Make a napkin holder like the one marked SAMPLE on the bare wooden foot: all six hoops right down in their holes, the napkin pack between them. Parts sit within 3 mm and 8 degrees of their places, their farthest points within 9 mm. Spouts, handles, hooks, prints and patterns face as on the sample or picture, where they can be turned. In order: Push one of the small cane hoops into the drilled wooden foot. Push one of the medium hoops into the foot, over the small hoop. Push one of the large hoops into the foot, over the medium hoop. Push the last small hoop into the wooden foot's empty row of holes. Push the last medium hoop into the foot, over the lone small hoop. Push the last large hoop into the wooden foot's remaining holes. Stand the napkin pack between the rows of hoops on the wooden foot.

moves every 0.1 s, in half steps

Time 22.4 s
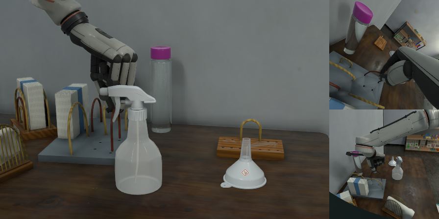C515 R472567508502600492598497481000t521554676i523576678m509563590r486559581l469559573e433474415

R518462499500490498500
R538468501500480500500m500500499r500502499
R554478502500470502500
R564484501502466502500
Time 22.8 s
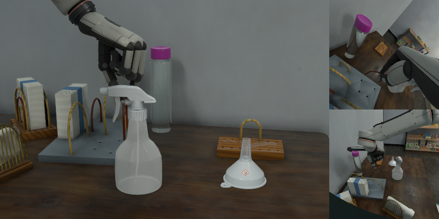C515 R480561509503600492600496495000t521554676i523576678m509564589r486561580l469559572e435470411

R566486503502466502500
R566488503502464500500
R568488503504464500500
R568488503504464500500
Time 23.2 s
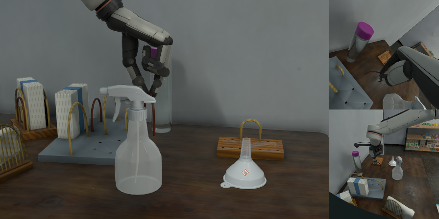C515 R494559510504600493598497522000t521554676i523576678m509564589r486561579l469559572e441466405

R568488503504464500500
R568488503504464500500
R568486503504464500500
R568486503504464500500
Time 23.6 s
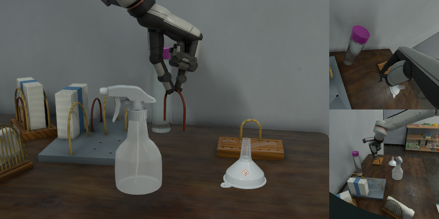C515 R509556512506600495588497548000t521554676i523576678m509564589r486561579l469559572e447464400

R568488503504464500500
R568488503504464500500
R566488503504464500500
R570488503502464500500
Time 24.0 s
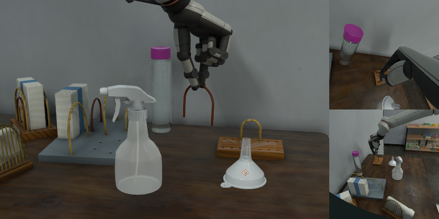C515 R523554513506600497572497570000t521554676i523576678m509564589r486561579l469559572e454465399

R571488505502466500500
R571488505504464500500
R571488505504464500500
R570488503504464498500
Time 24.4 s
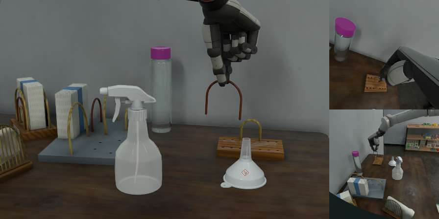C515 R538552514507600499550497586000t521554676i523576678m509564589r486561579l469559572e463470400

R566494503504464498500
R562516503502468500500t502511497i501490497
R554540504502474500500
R534554501502482500500
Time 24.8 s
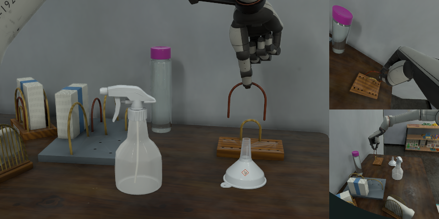C515 R552556515508600501528497596000t521555676i523577678m509564589r486561579l469559572e475479404

R514550499
R502538498502498500500
R500522498
R500510498
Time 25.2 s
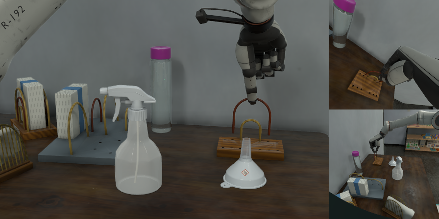C515 R554564515508600502524496597000t521555676i523577678m509564589r486561579l469559572e477483405

hold
hold
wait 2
R498498500
R496498500
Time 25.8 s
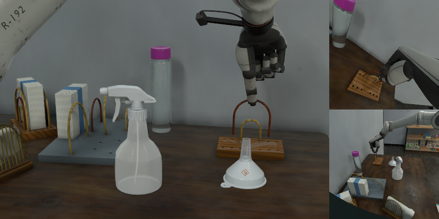C515 R554565516508600502525496597000t521555676i523577678m509564589r486561579l469559572e477483405

hold
hold
hold
R500502498
R500506496
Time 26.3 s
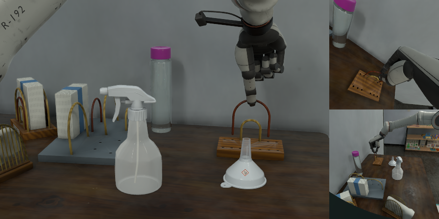C515 R553565516508600502524496597000t521555676i523577678m509564589r486561579l469559572e477483405

R498508496
R498506496
R498502498500500498500
R500500498
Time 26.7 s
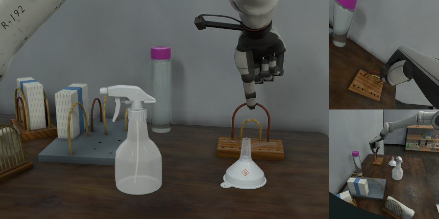C515 R553567516509600502524496597000t521555676i523577678m509564589r486561579l469559572e477483405

hold
hold
hold
R500500498502500500500
hold
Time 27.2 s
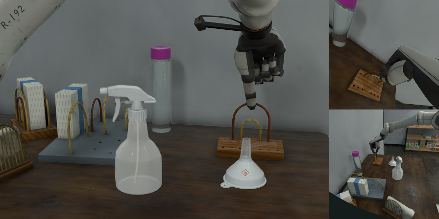C515 R553567515509600502524496597000t521555676i523577678m509564589r486561579l469559572e477482405

R500502496
R498504498
R498508498
R498510498
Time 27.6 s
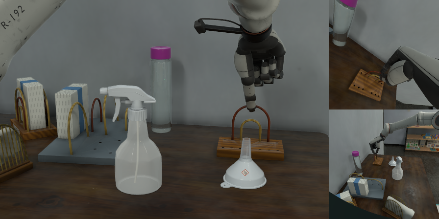C515 R553569515509600502525495597000t521555676i523577678m509564589r486561579l469559572e477483405

R500506498
hold
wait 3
R500502498
R500506498
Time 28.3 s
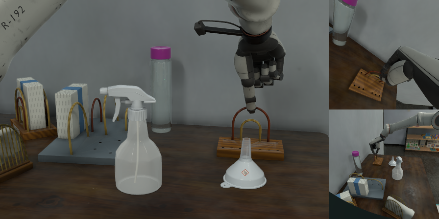C515 R553570515509600503524495597000t521555676i523577678m509564589r486561579l469559572e477483405

R500508498
R498508498
R498508498
R500508498
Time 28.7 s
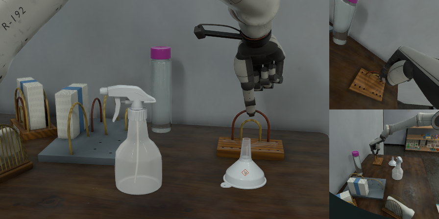C515 R553572515509600502524495597000t521555676i523577678m509564589r486561579l469559572e477483406

R500504498
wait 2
R500502498t501505498i501495498
R500500498t501500500i500499500
Rt500499500i500501500
R500496498t500499500i500502500
R498488498t500498500i500502500
